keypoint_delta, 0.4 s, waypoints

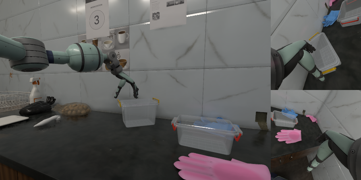R 132 -34 72, 0 100 0, 93 0 38, 96, tips 15 -12 123, 21 106 124, 4 106 125, -13 107 122. L -50 99 697, -11 99 11, -92 -6 -39, 96, tips 15 12 123, 21 -106 124, 4 -106 126, -12 -107 122. Camera 1117, 0 9 100, 100 1 0

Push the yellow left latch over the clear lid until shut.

R500500500 L501512499499499502500499500t500500500i499500500m500500500r500500500
